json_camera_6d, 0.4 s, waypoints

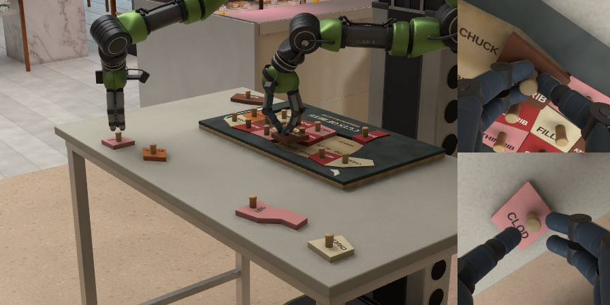R -277 -74 1880, 3 97 25, 9 25 -96, 21, tips 0 -20 145, 12 19 146, -12 18 146. L 132 -62 1805, 10 95 30, -87 -6 48, 2, tips 0 10 145, 12 -9 146, -12 -11 146. Base. Camera 1475, -2 -94 -34
{"right": {"position": [-0.277, -0.074, 1.880], "rotation": [0.995, -0.048, 0.082, 0.092, 0.251, -0.964], "gripper": 0.021, "thumb": [0.000, -0.020, 0.145], "index": [0.012, 0.019, 0.146], "middle": [-0.012, 0.018, 0.146]}, "left": {"position": [0.132, -0.062, 1.805], "rotation": [-0.477, 0.312, -0.822, -0.874, -0.064, 0.482], "gripper": 0.002, "thumb": [0.000, 0.010, 0.145], "index": [0.012, -0.009, 0.146], "middle": [-0.012, -0.011, 0.146]}, "base": [0.000, 0.000, 0.000]}

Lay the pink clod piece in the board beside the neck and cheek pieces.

{"right": {"position": [-0.277, -0.050, 1.889], "rotation": [0.995, -0.049, 0.085, 0.094, 0.252, -0.963], "gripper": 0.014, "thumb": [0.000, -0.016, 0.145], "index": [0.012, 0.015, 0.146], "middle": [-0.012, 0.014, 0.146]}, "left": {"position": [0.132, -0.048, 1.810], "rotation": [-0.506, 0.339, -0.793, -0.856, -0.086, 0.510], "gripper": 0.000, "thumb": [0.000, 0.003, 0.142], "index": [0.012, -0.004, 0.144], "middle": [-0.012, -0.004, 0.144]}, "base": [0.000, 0.000, 0.000]}
